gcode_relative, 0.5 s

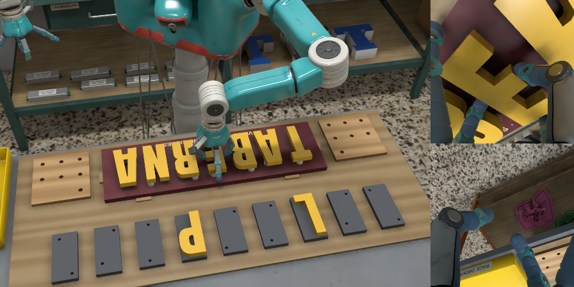R 411 -307 182, 2 2 -100, 53 85 3, 30, tips 0 -21 123, 96 0 108, 0 22 123, -96 0 108. L 409 301 50, -6 -3 -100, 61 -79 -1, 39, tips 0 25 121, 77 0 122, 0 -28 122, -76 0 121. Base. Camera 1268 744 1115, -61 -31 -73, -46 89 0

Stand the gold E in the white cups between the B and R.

T1 G91 G1 X0.0 Y0.0 Z0.0 A0.0 B0.0 C0.0 S30.2
T2 G91 G1 X1.2 Y-0.9 Z5.3 A0.0 B0.0 C0.0 S46.9
T2 M100 (thumb) 0.0 36.6 22.5
T2 M100 (middle) 0.0 -50.2 38.6
